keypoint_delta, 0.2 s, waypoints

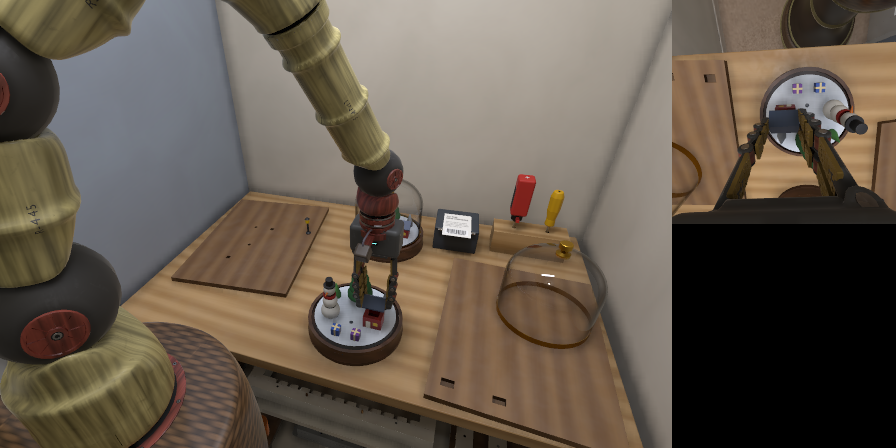R 62 545 569, 0 100 -1, -94 1 34, 45. Base. Camera 668, -2 54 84, 100 3 0

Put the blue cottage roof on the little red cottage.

R499511501490500506508499499 B500501500
